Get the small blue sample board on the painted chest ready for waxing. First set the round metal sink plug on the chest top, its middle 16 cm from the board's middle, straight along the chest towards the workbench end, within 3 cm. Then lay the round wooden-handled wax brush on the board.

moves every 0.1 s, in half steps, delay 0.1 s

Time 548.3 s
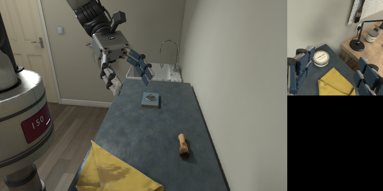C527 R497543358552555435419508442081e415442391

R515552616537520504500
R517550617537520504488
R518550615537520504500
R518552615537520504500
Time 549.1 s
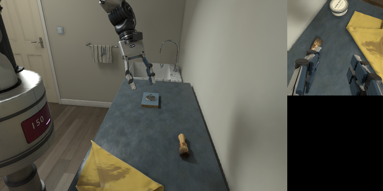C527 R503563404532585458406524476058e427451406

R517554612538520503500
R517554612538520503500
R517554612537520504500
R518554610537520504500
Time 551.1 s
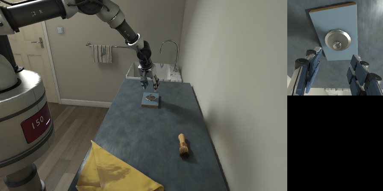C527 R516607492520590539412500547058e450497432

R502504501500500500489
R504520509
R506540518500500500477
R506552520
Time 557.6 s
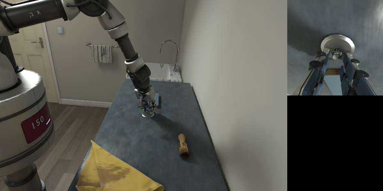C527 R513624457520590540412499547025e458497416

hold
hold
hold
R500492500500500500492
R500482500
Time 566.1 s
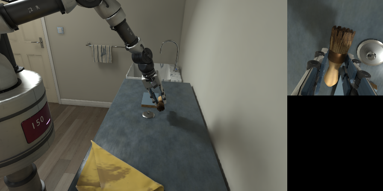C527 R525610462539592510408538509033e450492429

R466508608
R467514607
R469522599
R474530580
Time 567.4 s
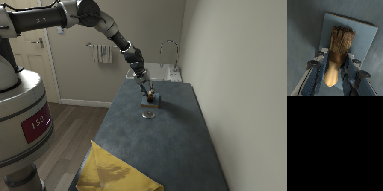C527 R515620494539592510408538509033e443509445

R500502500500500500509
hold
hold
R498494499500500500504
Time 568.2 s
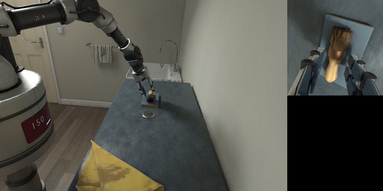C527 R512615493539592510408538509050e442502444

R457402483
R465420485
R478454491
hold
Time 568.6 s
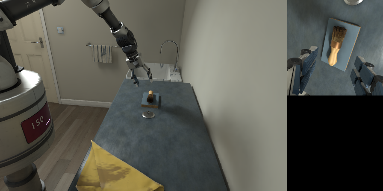C527 R504596490539591511408539509072e435482441

hold
hold
hold
hold
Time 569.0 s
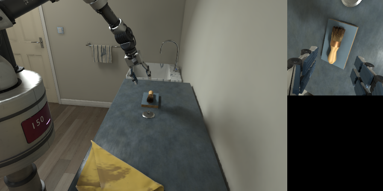C527 R503594490539592510408538509073e434480440

hold
hold
hold
hold
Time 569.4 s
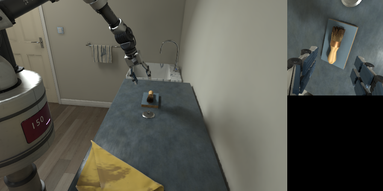C527 R503594490539592510408538509073e434480440

hold
hold
hold
hold
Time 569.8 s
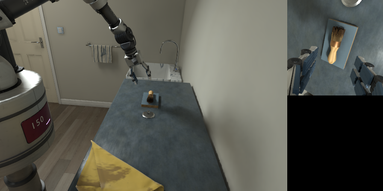C527 R503594490539592510408538509073e434480440

done
